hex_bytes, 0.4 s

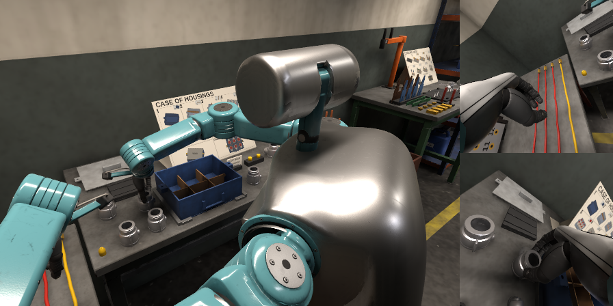R -277 545 749, 0 100 0, -18 0 98, 37, tips 15 21 124, 21 73 126, 4 73 125. L -333 430 361, 0 100 0, 90 0 -44, 15, tips 15 -31 124, 21 -62 125, 4 -62 125. Base. Camera 1463, 0 47 88, 100 0 0

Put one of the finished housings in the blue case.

80A8076D3800800800C968098587E87FA7B17EE7FD7D57F5800800800800800800D5E800800800800800800800800800800800800
